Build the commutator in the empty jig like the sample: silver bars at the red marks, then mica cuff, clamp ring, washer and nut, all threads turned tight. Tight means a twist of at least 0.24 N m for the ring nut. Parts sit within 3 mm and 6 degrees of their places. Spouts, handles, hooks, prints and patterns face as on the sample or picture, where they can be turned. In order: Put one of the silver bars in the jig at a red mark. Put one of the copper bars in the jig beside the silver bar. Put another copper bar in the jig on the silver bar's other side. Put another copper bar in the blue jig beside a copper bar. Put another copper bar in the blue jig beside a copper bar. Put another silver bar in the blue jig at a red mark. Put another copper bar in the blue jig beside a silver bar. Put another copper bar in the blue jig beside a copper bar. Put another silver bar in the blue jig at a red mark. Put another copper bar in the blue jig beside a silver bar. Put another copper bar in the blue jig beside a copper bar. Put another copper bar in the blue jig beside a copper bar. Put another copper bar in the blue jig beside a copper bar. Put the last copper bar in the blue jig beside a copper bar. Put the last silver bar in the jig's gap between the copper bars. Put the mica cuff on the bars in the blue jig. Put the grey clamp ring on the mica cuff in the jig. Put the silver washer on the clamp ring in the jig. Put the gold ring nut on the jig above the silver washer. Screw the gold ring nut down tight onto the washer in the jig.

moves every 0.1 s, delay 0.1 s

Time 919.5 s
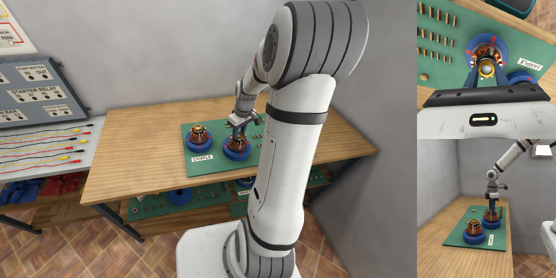C548 R535642384500600502417501444034e532523311

hold
R500500500500500500500
hold
hold
hold
R500500500500500500536
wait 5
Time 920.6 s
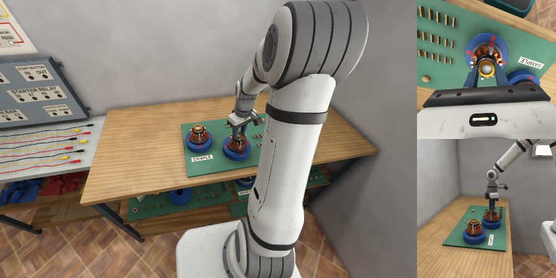C548 R535642384501600502416501446034e532523312

hold
hold
hold
hold
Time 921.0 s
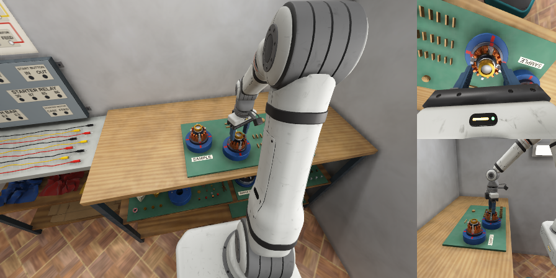C548 R535642384501600502416501446067e532523312

R500499500
R500496499
R500491499500501500500
R500482499
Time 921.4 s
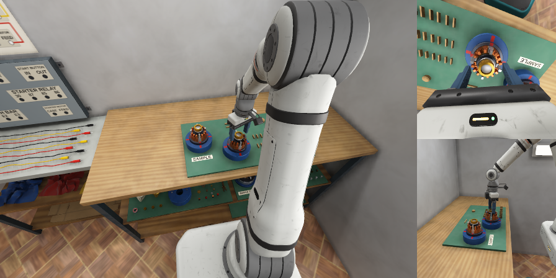C548 R535641384501600502416501446070e532523311

R500473500
R500464500
R500459500
R500459500
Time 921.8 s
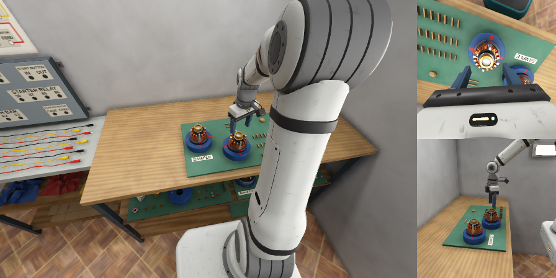C548 R535631384501600502415501447070e532521305

R500463500
R500473500
R500482500
R500492500
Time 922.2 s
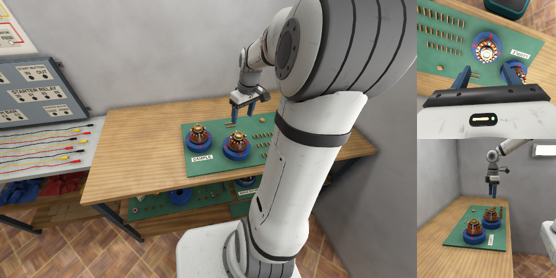C548 R535615384501600502415501447070e532518298

R500497500
hold
hold
hold
